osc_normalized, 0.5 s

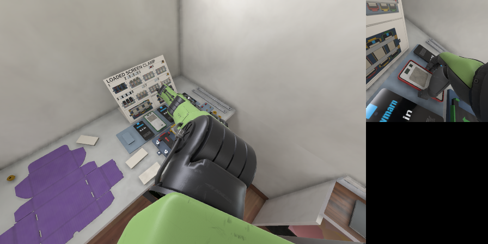R 365 -698 23, 0 0 -100, -43 -90 0, 62, tips 15 8 125, 24 85 125, 7 85 125, -10 41 59. Base. Head -68 53. Camera 78 -70 732, 23 -56 -79, -93 -37 0

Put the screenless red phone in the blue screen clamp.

[0.003, -0.001, 0.121, 0.000, 0.000, 0.000, 0.02, 0.000, 0.000, 0.000, 0.000, 0.000, 0.000, 0.000, 0.000, 0.000, 0.000, 0.008, -0.013, 0.000, 0.000, 0.000, 0.000, 0.000]
